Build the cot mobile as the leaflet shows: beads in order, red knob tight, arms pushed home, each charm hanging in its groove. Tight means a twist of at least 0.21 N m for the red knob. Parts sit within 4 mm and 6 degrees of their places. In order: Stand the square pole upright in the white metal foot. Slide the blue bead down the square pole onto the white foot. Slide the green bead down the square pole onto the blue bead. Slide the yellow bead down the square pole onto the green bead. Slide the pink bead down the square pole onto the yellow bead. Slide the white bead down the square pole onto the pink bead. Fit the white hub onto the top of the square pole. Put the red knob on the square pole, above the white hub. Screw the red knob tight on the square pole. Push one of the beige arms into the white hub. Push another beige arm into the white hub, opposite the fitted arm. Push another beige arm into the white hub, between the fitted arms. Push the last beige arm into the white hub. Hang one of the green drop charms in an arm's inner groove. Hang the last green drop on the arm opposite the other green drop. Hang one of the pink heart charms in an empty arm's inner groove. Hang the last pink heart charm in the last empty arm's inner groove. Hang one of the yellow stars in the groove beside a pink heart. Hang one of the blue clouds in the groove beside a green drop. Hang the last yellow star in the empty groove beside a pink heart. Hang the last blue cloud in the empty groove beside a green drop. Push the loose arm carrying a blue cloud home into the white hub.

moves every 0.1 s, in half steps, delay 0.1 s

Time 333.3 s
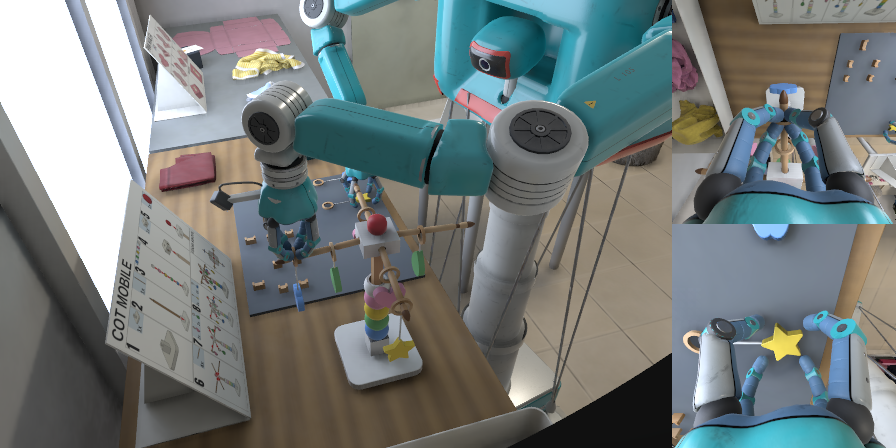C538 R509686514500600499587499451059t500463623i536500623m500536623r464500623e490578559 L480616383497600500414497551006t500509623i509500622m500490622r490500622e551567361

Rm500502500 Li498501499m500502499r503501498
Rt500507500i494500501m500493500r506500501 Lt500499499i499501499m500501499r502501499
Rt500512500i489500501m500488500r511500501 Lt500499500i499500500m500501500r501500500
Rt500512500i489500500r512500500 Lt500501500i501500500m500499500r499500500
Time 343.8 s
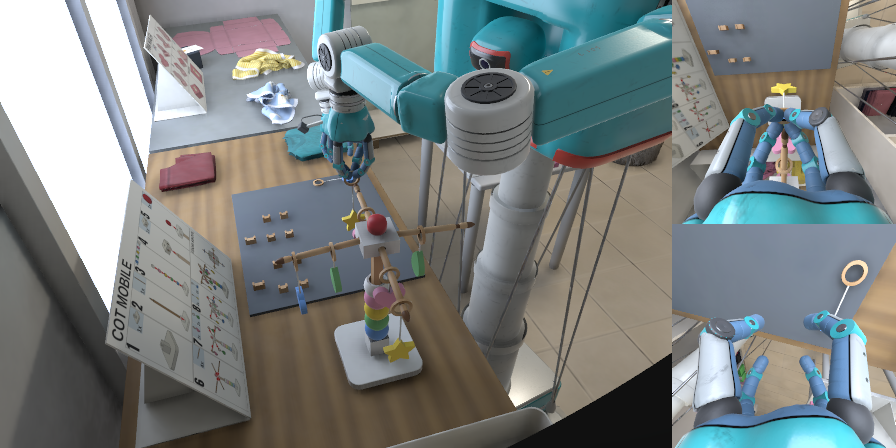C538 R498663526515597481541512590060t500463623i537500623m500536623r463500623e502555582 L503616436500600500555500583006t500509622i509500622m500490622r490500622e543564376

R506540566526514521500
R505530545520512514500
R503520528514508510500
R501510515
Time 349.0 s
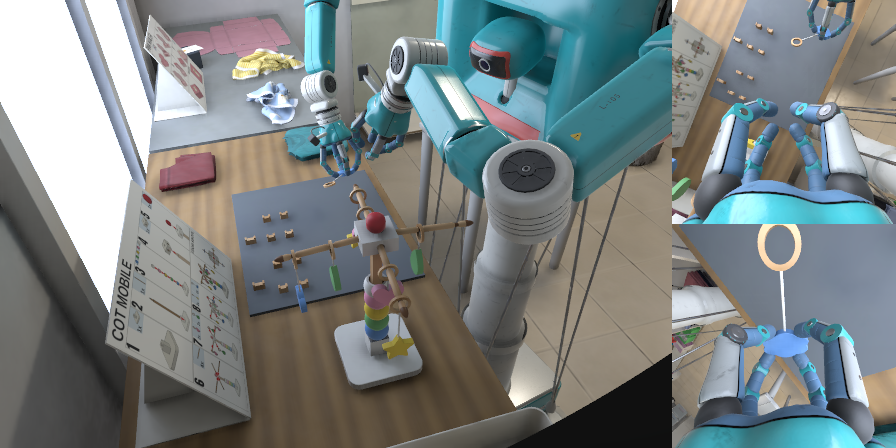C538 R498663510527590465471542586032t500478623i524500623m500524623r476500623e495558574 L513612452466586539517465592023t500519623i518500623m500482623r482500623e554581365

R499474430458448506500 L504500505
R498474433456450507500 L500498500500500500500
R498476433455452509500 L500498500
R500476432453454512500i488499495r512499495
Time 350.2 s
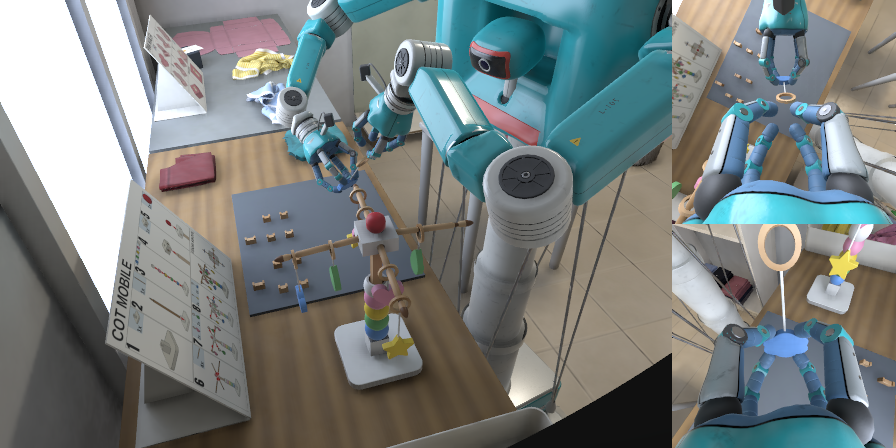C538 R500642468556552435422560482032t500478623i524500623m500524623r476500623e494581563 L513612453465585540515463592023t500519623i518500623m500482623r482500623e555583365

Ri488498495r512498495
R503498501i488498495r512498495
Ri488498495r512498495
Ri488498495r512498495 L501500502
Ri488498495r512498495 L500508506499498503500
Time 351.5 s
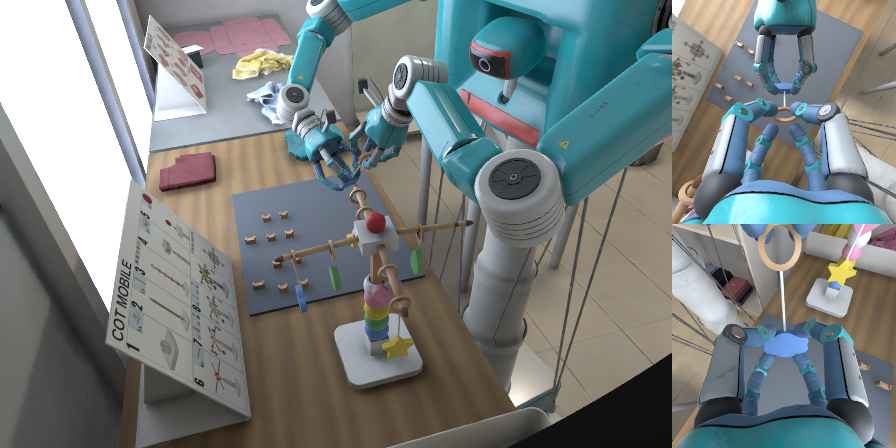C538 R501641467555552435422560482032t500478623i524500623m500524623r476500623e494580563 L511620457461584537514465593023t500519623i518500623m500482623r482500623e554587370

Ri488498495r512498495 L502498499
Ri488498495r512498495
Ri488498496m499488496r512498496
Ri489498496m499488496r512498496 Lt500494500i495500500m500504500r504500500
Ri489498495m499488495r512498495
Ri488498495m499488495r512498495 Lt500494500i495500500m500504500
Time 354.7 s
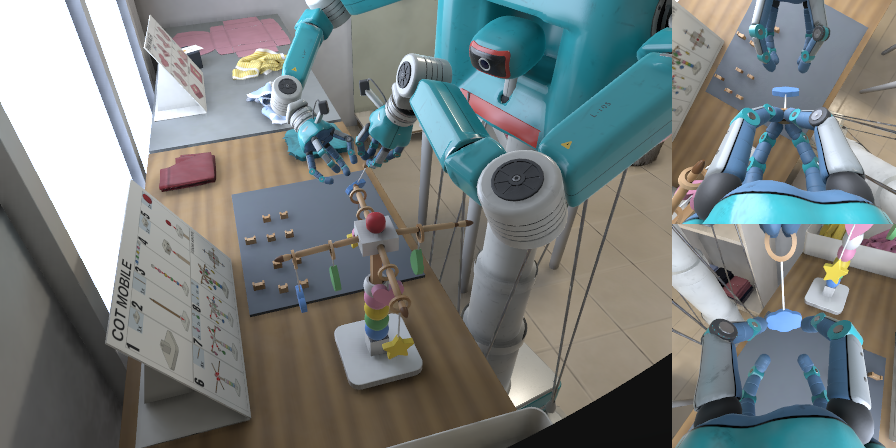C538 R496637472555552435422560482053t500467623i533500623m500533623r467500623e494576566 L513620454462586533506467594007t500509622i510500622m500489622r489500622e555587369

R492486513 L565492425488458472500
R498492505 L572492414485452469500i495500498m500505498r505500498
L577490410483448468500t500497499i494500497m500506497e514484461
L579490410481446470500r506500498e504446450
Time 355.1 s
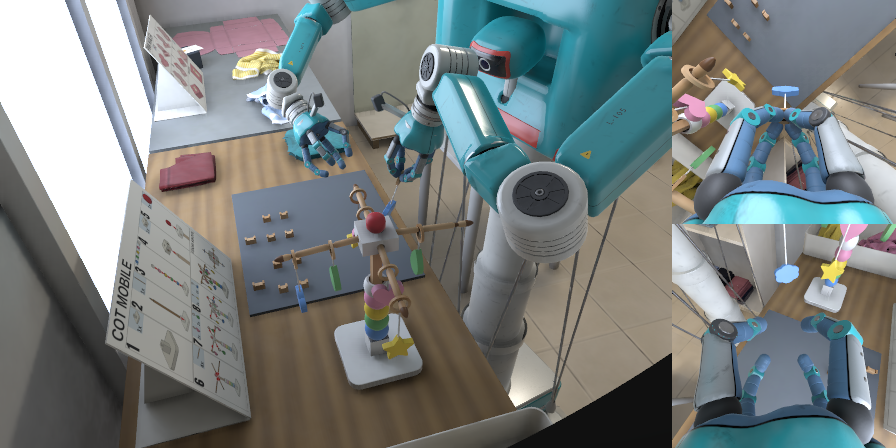C538 R495635475555552435422560482053t500467623i533500623m500533623r467500623e494574568 L528619436473595514469478593007t500509622i509500622m500489622r489500622e559587362

R501498502 L578492408478446474500e498412444
L578492408475446477500e499400448
L575490411474446479500i495500498m500504498r504500498e502400455
L566490422477452482500t500498499i496500498r503500498e505408466
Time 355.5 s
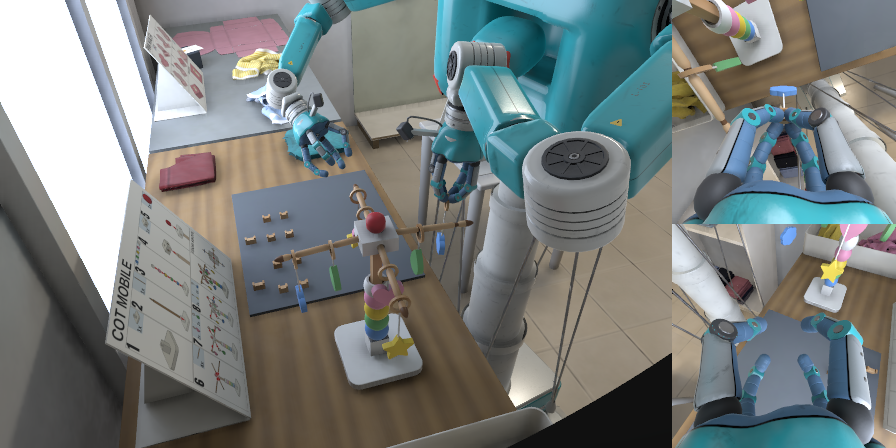C538 R495635475555552435422560482053t500467623i533500623m500533623r467500623e494574568 L545618415491599490433501574006t500509623i509500622m500490622r490500622e560571350

L553494438480462486500i497500498m500503498e509434476
L538494455486472490500m500502499r502500498e511464483
L523496475492484494500i498500499r502500499
L511496490497494497500
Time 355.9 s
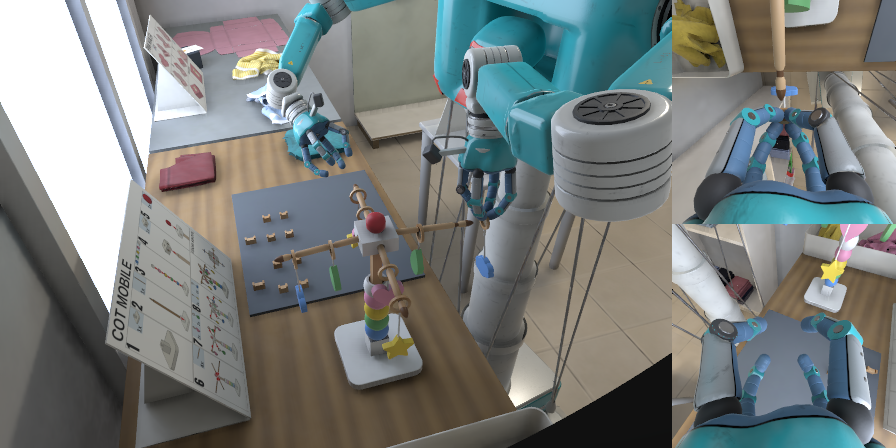C538 R495635475555552435422560482053t500467623i533500623m500533623r467500623e494574568 L555617403503597477417516553007t500510623i509500622m500489622r489500622e562557344

L504498499
Li497500499r503500499
hold
L496496501
L486494503499502503500
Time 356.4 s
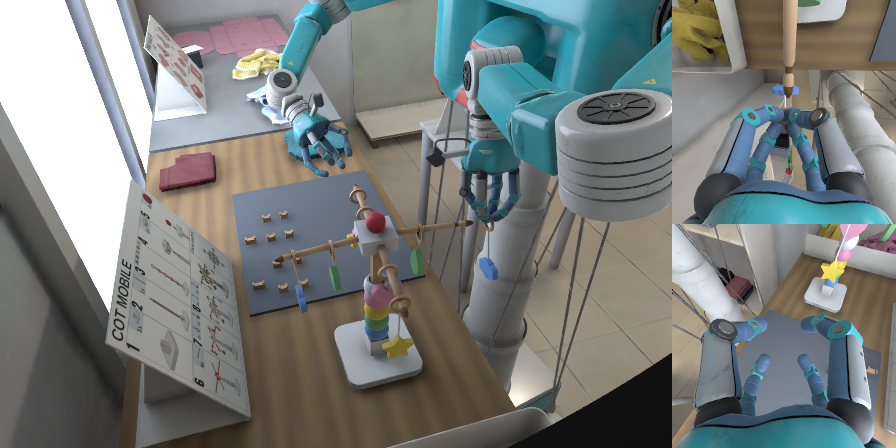C538 R495635475555552435422560482053t500467623i533500623m500533623r467500623e494574568 L556617402505597476416517552007t500510623i510500622m500489622r489500622e562556343

L479492501499504504500
L474492498506502506500
L474494492515500507500
L477496489521500506500
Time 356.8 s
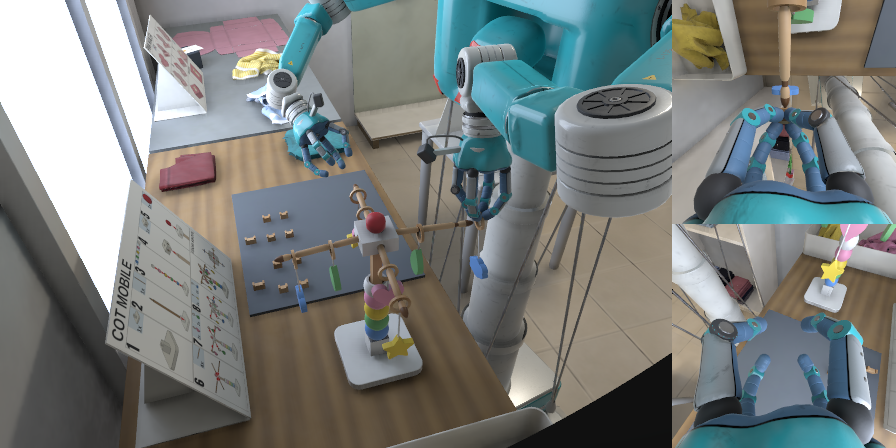C538 R495635475555552435422560482053t500467623i533500623m500533623r467500623e494574568 L552616402502597478416514553007t500510623i510500622m500489622r489500622e563555343

L479496488523500505500
L478494491523500505500
L478496493518500504500
L482498496
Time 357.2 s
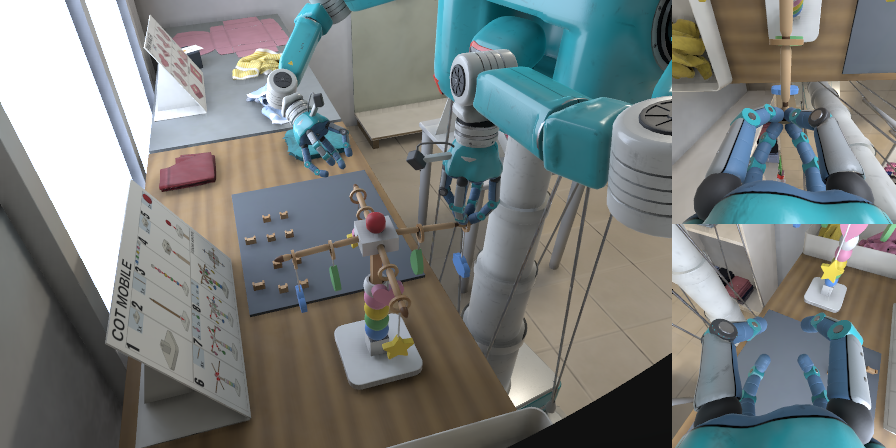C538 R495635475555552435422560482053t500467623i533500623m500533623r467500623e494574568 L546615400498600494416502555007t500510623i510500622m500489622r489500622e572555336

L489498498
hold
hold
hold
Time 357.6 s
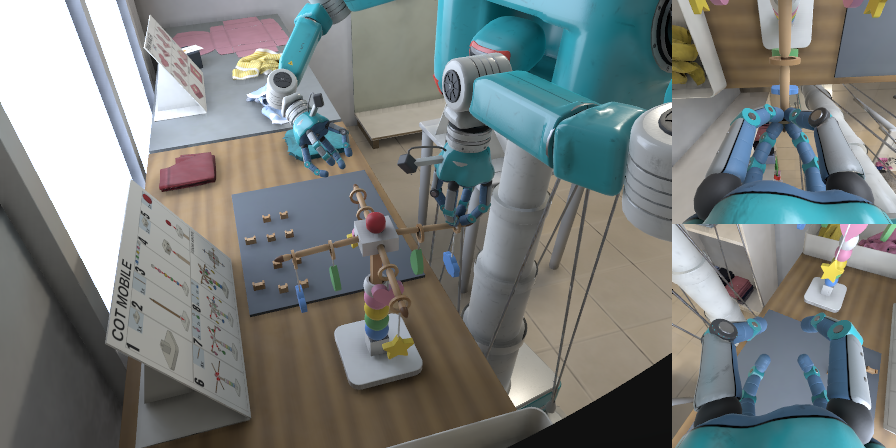C538 R495635475555552435422560482053t500467623i533500623m500533623r467500623e494574568 L543615399497600498416499555007t500510623i510500622m500489622r489500622e574555334

hold
hold
Lt500499500i498500499m500501500r502500499
Lt500501500i499500500m500501500r501500500
Lt500502500i502500500m500499500r498500500
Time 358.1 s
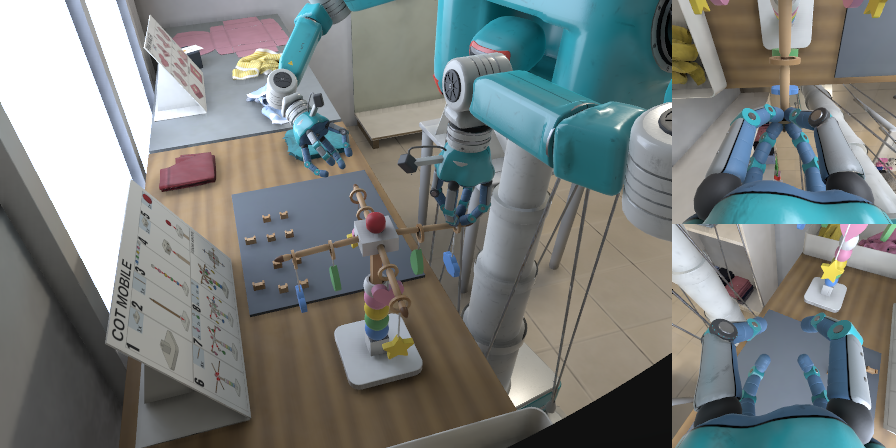C538 R495635475555552435422560482053t500467623i533500623m500533623r467500623e494574568 L543615399497600498416499555008t500510623i510500622m500489622r489500622e574555334

Lt500503500i503500500m500497500r497500500
Lt500504500i504500500m500496500r496500500
Lt500506500i507500500m500493500r494500500
Lt500506500m500495501r496500501
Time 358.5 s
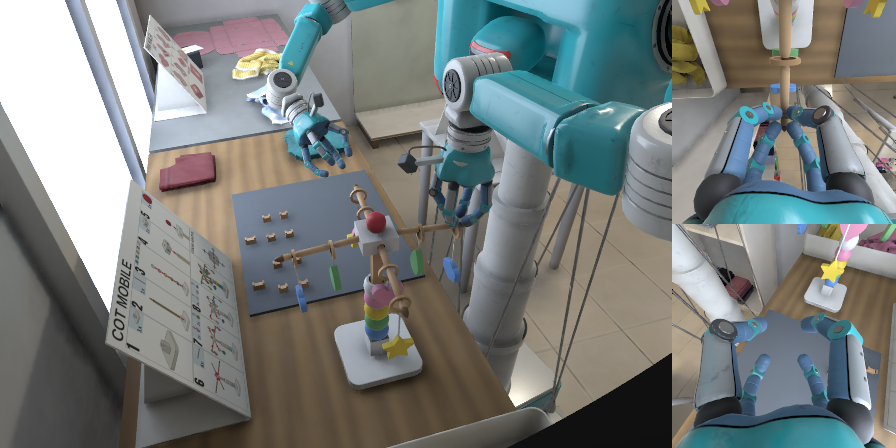C538 R495635475555552435422560482053t500467623i533500623m500533623r467500623e494574568 L543615399497600498416499555014t500514623i513500622m500486622r486500622e574555334

Li505500501r497500501
Lr498500501
hold
hold
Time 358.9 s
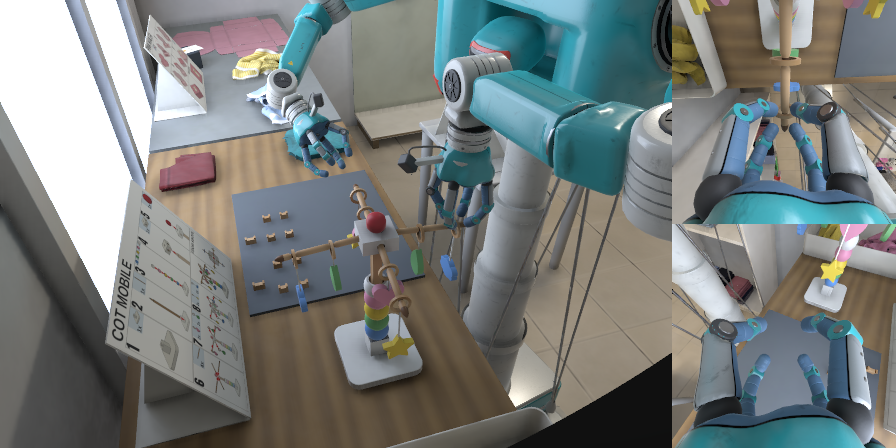C538 R495635475555552435422560482053t500467623i533500623m500533623r467500623e494574568 L543615399497600498416499555023t500519623i518500623m500482623r482500623e574555334

hold
hold
hold
hold
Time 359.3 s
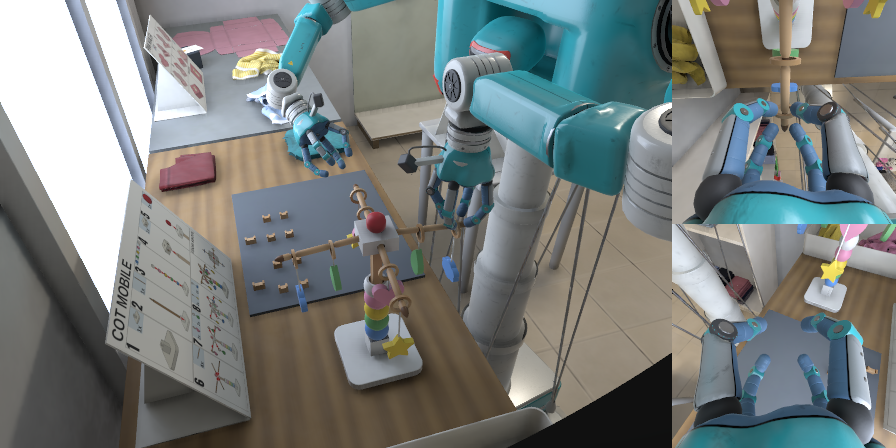C538 R495635475555552435422560482053t500467623i533500623m500533623r467500623e494574568 L543615399497600498416499555024t500519623i518500623m500482623r482500623e574555334

hold
L500494500t500501500i501500500m500499500r499500500
L500480500t500509500i510500500m500490500r490500500
L503462501t500517500i518500500m500482500r482500500
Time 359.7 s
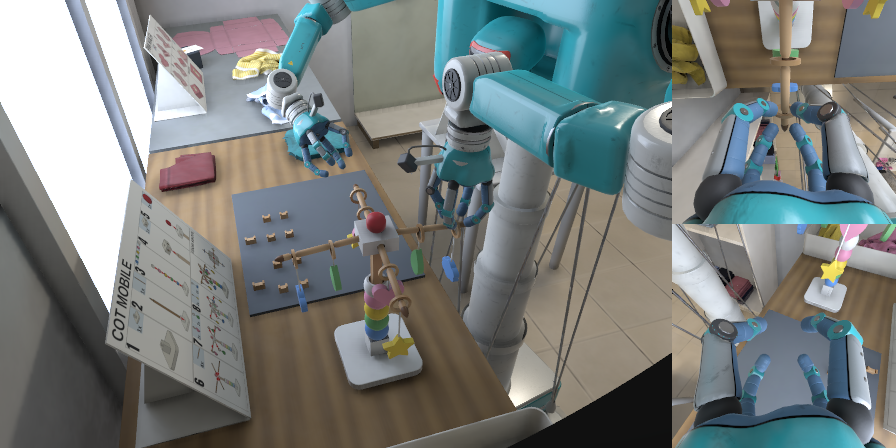C538 R495635475555552435422560482053t500467623i533500623m500533623r467500623e494574568 L543615399497600498416499555025t500519623i519500623m500481623r481500623e574555334

L503440501t500516500m500483500r483500500
L501422502
L503418501
L503422501
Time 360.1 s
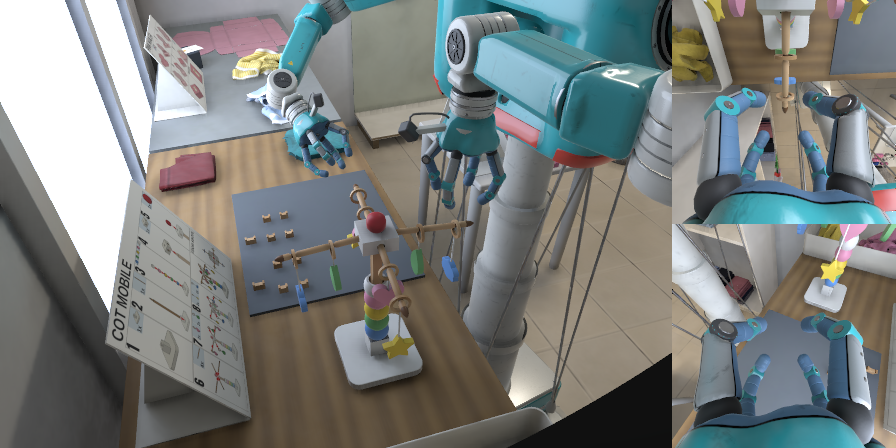C538 R495635475555552435422560482053t500467623i533500623m500533623r467500623e494574568 L543601399497600498416498555058t500536623i535500623m500465623r465500623e574548334

L502438499
L500458500
L501478502
hold
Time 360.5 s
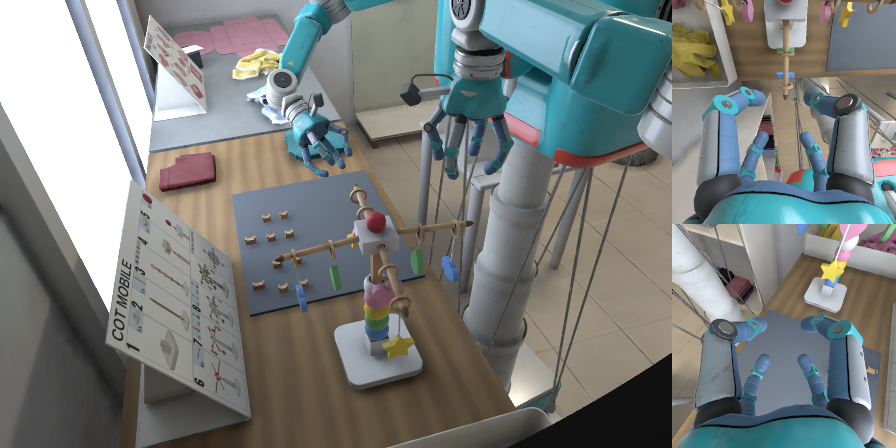C538 R495635475555552435422560482053t500467623i533500623m500533623r467500623e494574568 L543589399497600498416498555060t500537623i536500623m500463623r463500623e574540334

hold
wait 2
L488502496t500496500i495500500m500504500r504500500
L470506491t500488500i488500500m500512500r512500500
L449512488i488500500m500512500r512500500
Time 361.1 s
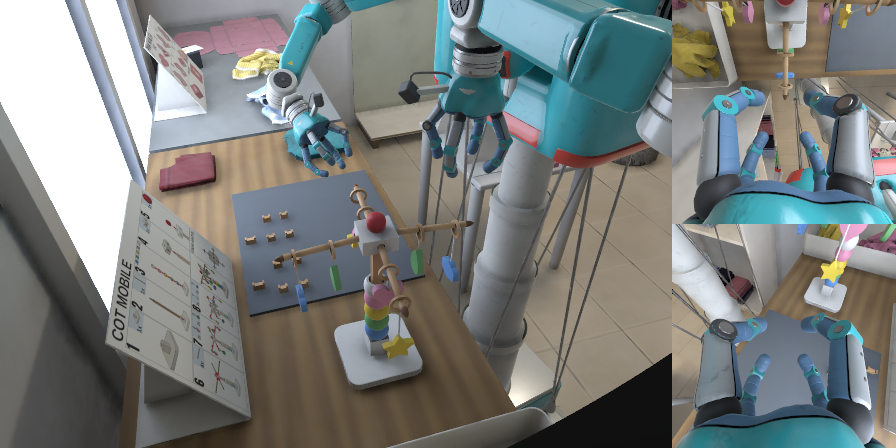C538 R495635475555552435422560482053t500467623i533500623m500533623r467500623e494574568 L542590399497600498416499555059t500536623i536500623m500464623r464500623e574539334

L432516485502498499500t500489500i489500500m500512500r512500500e482512510
L418518482t500496499i493500498m500506498r506500498e474514517
L406520477500498500500t500498500i497500500m500503500r503500500e469514521
L403524476500498500500t500498499i496500499m500504499r503500499
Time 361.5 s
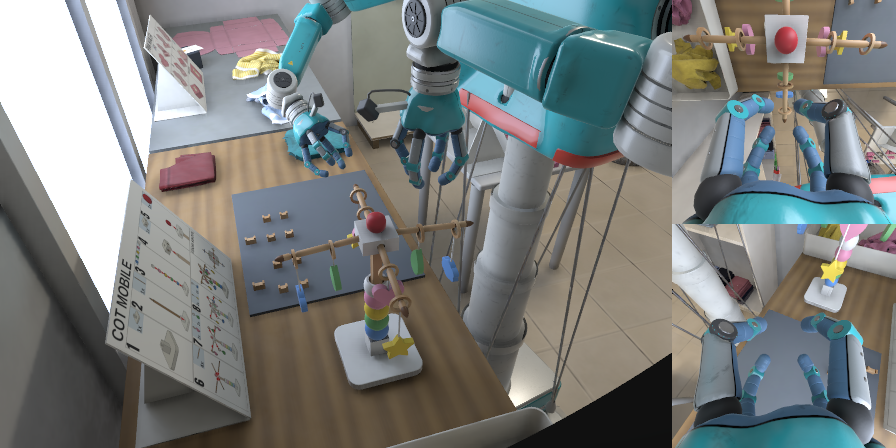C538 R495635475555552435422560482053t500467623i533500623m500533623r467500623e494574568 L527593396498600499416499554033t500523623i523500623m500476623r477500623e570542337

L401524477500496500500t500494499i492500498m500508498r508500498
L402522479502496499500t500499500i499500500m500501500r501500500
L404520480t500497499i495500498m500505498r505500498
L416518482500498500500t500502501i504500501m500497501r497500501
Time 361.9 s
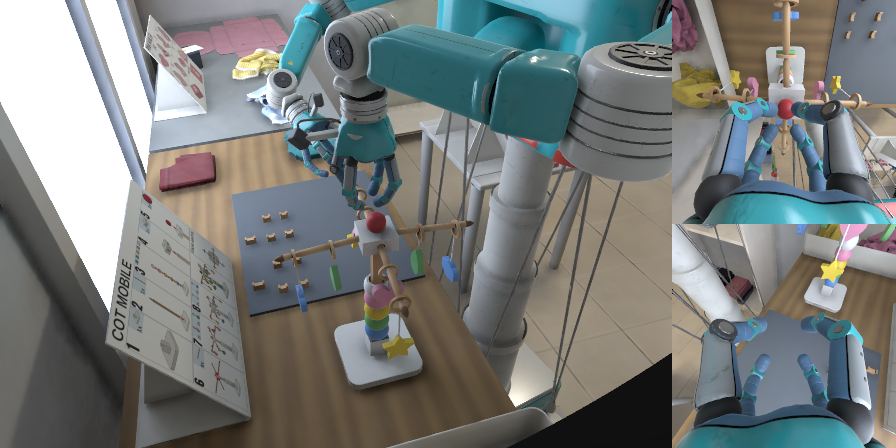C538 R495635475555552435422560482053t500467623i533500623m500533623r467500623e494574568 L505599391500600500414500552024t500519622i518500622m500482622r482500622e561546344

L431514483m500497501r497500501
L452510489
L468504494r498500501
L484500497
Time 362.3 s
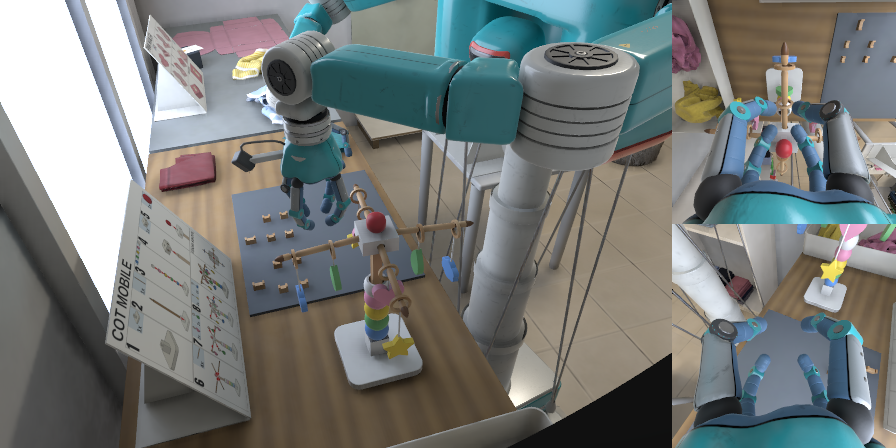C538 R495635475555552435422560482053t500467623i533500623m500533623r467500623e494574568 L489603387500600500414500551028t500521623i521500623m500479623r479500622e553549353

hold
hold
hold
L503514501
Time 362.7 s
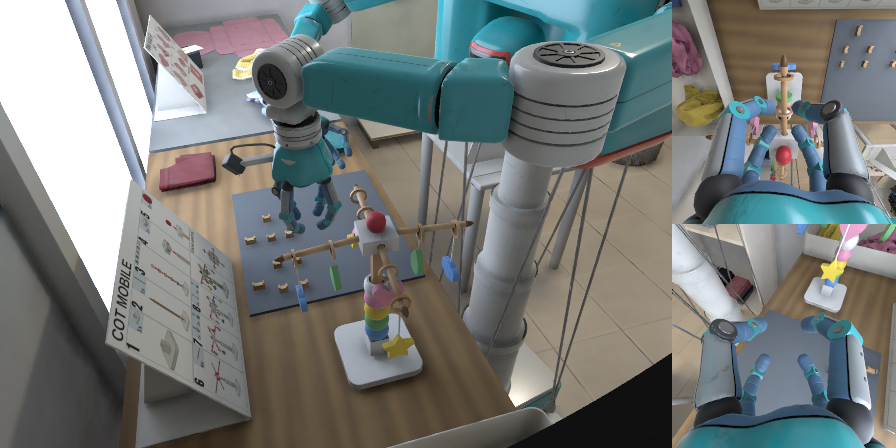C538 R495635475555552435422560482053t500467623i533500623m500533623r467500623e494574568 L487603387500600500414500551029t500521623i521500623m500479623r478500623e552549355

L503534501500498500500
L503546501
L503548501
L503542501501500502500
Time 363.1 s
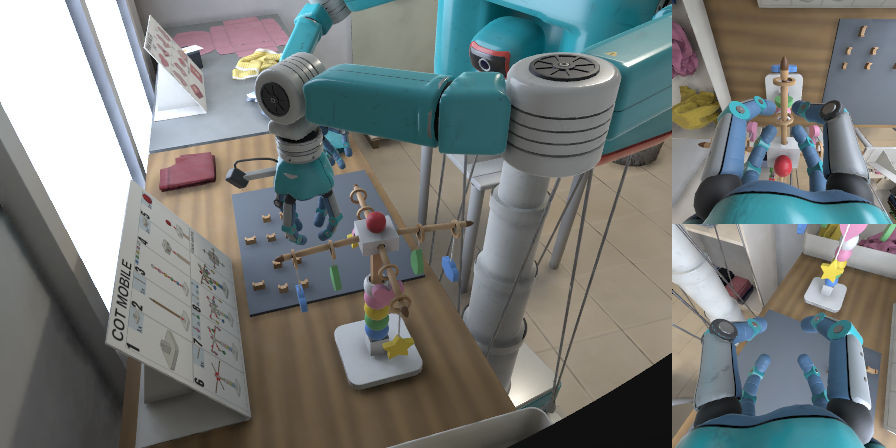C538 R495635475555552435422560482053t500467623i533500623m500533623r467500623e494574568 L487610387500600500413500550029t500521623i521500623m500479623r478500623e552552355

L503530501
L503514501
hold
hold
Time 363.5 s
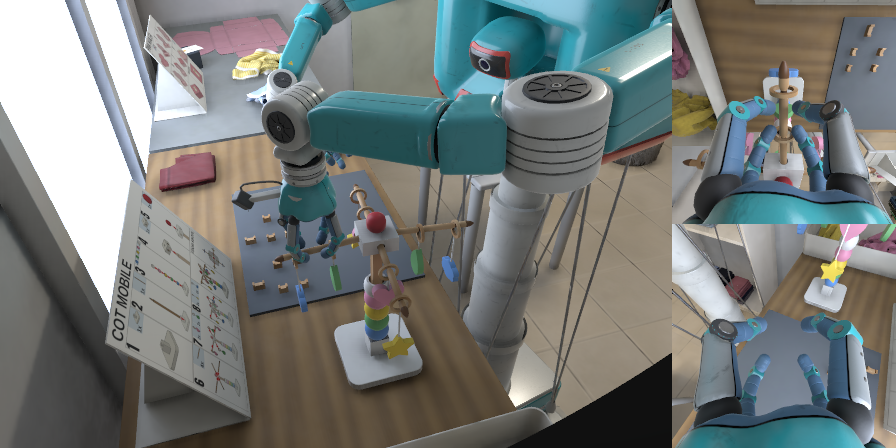C538 R495635475555552435422560482053t500467623i533500623m500533623r467500623e494574568 L487617387499600500413499550029t500521623i521500623m500479623r478500623e552556355

Lt500496500i497500500m500503500r504500500
Lt500495500i496500500m500504500
Lm500504500r505500500
Lt500495500i496500500m500504500r505500500
Lt500495500i496500500m500504500r505500500
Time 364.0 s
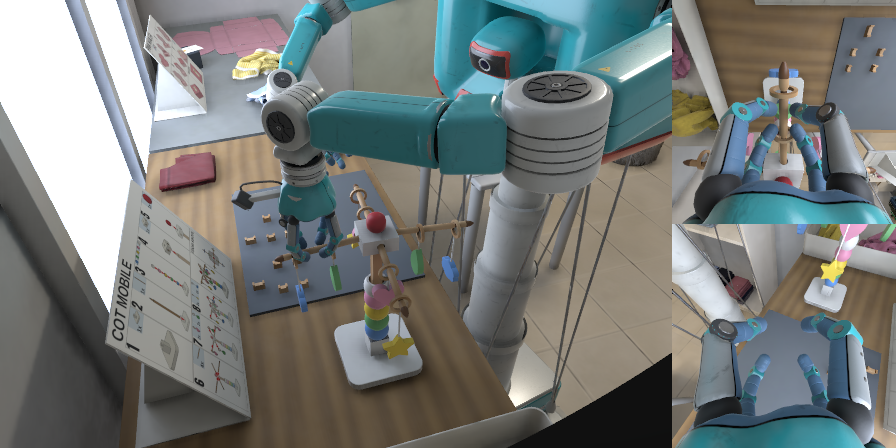C538 R495635475555552435422560482053t500467623i533500623m500533623r467500623e494574568 L487617387499600500413499550022t500517623i518500623m500481623r482500623e552556355

Li496500500m500504500r505500500
Lt500495500i496500500m500505500r505500500
Lt500501500i496500500m500501500r505500500
Lt500499500i499500500m500501500r501500500
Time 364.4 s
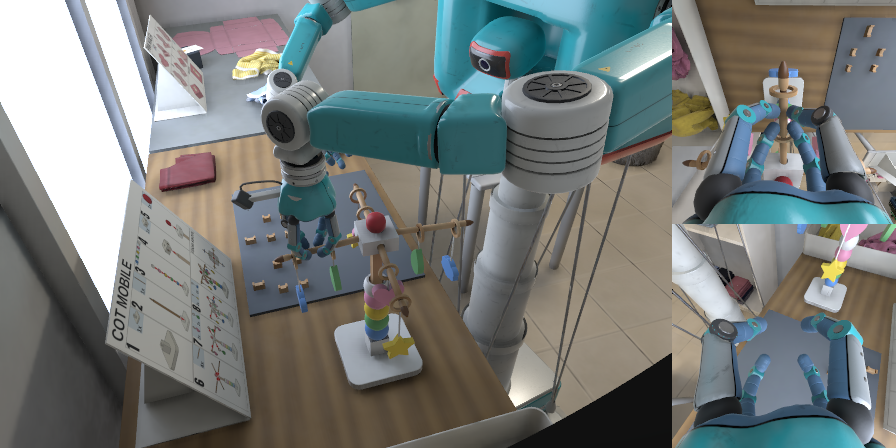C538 R495635475555552435422560482053t500467623i533500623m500533623r467500623e494574568 L487617387499600500413499550015t500513623i515500623m500485623r486500623e552556355

Lt500496498i495500498m500506497r506500497
Lt500492496i490500495m500511494r511500494
Lt500491495i487500493m500515493r514500492
Lt500495497i491500495m500509496r508500495
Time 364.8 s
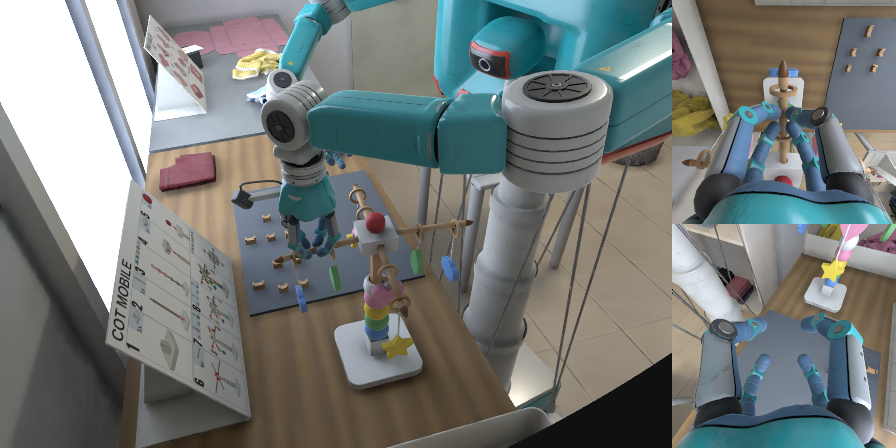C538 R495635475555552435422560482053t500467623i533500623m500533623r467500623e494574568 L487617387499600500413499550010t500511623i513500623m500487623r489500623e552556355

Lt500495498i490500494m500509496r509500495
Lt500495497i488500493m500510494r510500494
Lt500494497m500511494r511500494
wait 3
L503496501499500504500
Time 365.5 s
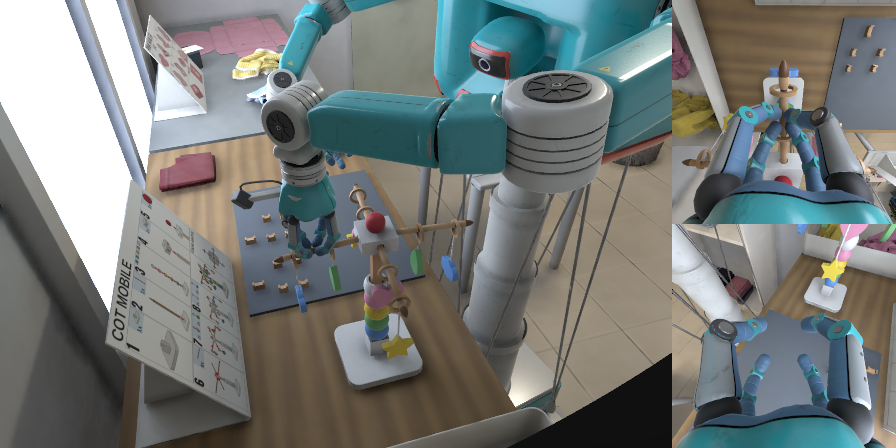C538 R495635475555552435422560482053t500467623i533500623m500533623r467500623e494574568 L487617387499600500413499550008t500509622i513500623m500488622r490500622e552556355

L503494501498500505500
L503494501498500505500
L501494502499502503500
L501496504501504502500
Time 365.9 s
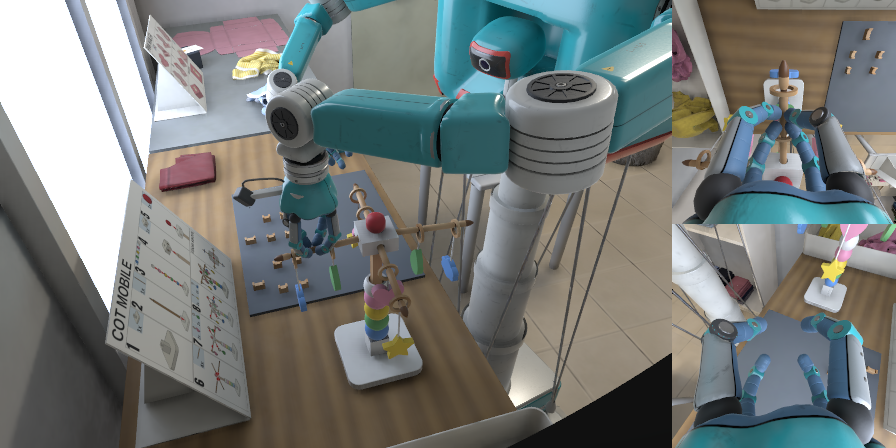C538 R495635475555552435422560482053t500467623i533500623m500533623r467500623e494574568 L487617387496600499414497550008t500509622i513500623m500488622r490500622e553556354

L501496504500506500500
L501498504500506500500i487500493m501511495r510500495
L502498506500506500500
hold
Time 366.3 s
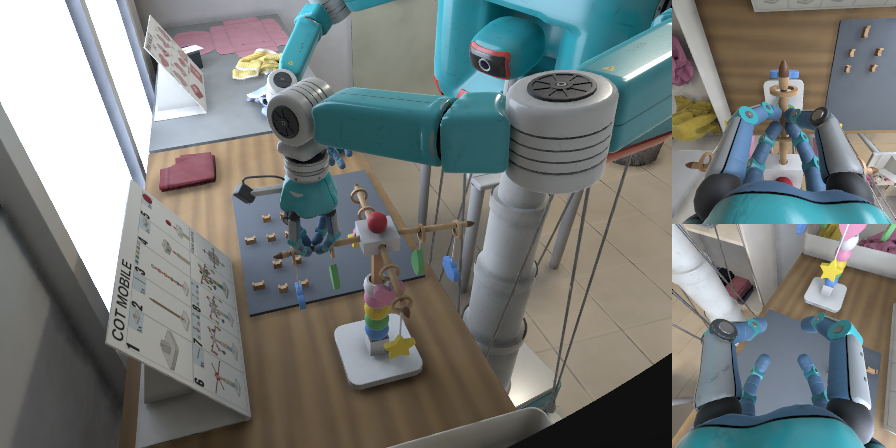C538 R495635475555552435422560482053t500467623i533500623m500533623r467500623e494574568 L487617387496600499416497553008t500509622i513500623m500488622r490500622e553556354

L501498502499502498500
L501500502501502497500
L501500502501502496500
L501500502501500496500
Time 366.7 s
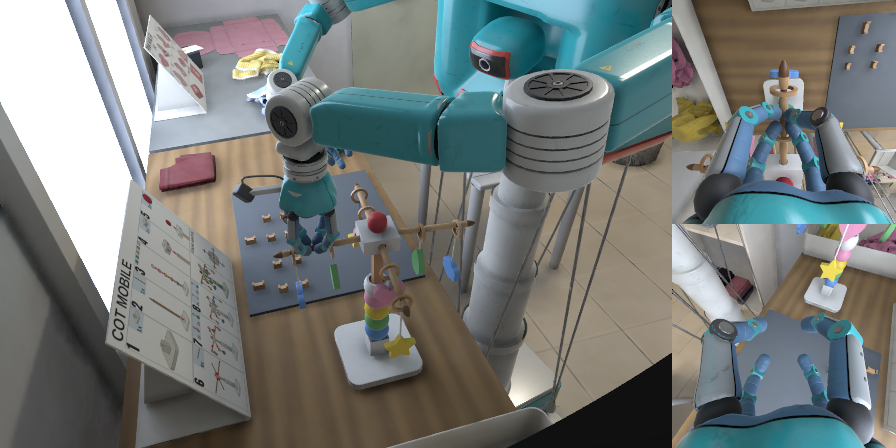C538 R495635475555552435422560482053t500467623i533500623m500533623r467500623e494574568 L487617388497600500417498555008t500509622i513500623m500488622r490500622e552556355

L501500502501500497500i486500492m501510495
Lm501510494
Lm501511494
Lm501510494
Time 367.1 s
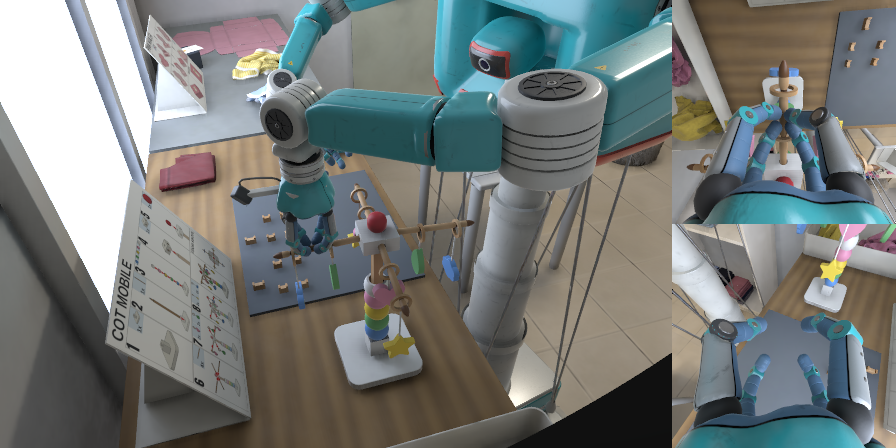C538 R495635475555552435422560482053t500467623i533500623m500533623r467500623e494574568 L487617388500600500417500556008t500509622i513500623m500488622r490500622e552556356

Lm501510495
L504498499500498500500m501510495
L503498497m502511495
L503498497500496500500m502511495
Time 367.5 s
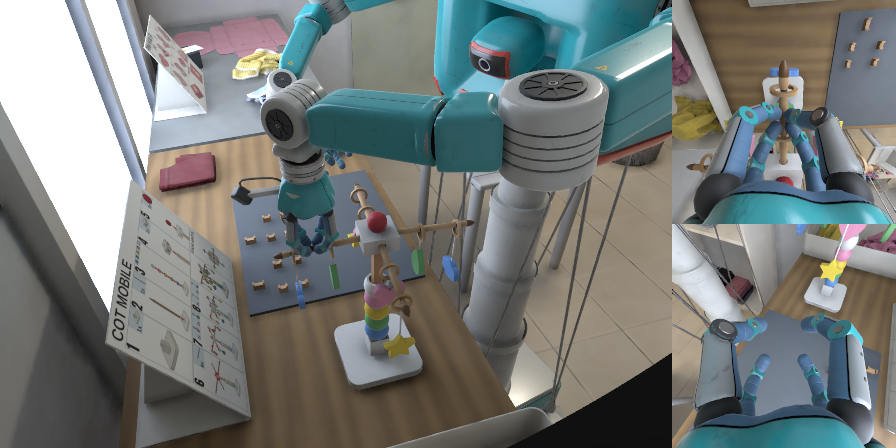C538 R495635475555552435422560482053t500467623i533500623m500533623r467500623e494574568 L487617388500600500417499555008t500509622i513500623m500488622r490500622e552556356

Lm502511494
L502498499500496500500m502510494
L503500497m502510494
L503498497500496500500i486500491m502511494
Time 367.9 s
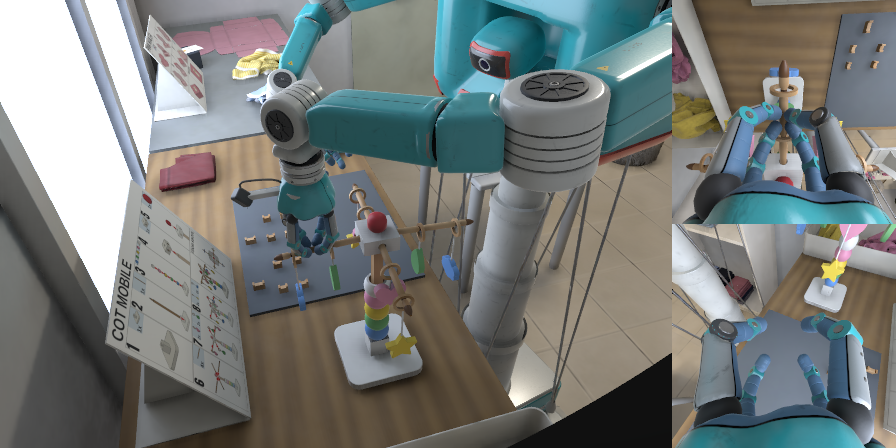C538 R495635475555552435422560482053t500467623i533500623m500533623r467500623e494574568 L487617387500600500415500553008t500509622i513500623m500488622r490500622e552556355

Lm502511494
L504498499500498500500m502511494r509499495
L503498497500496500500i487499492m502511494
Lm502511494
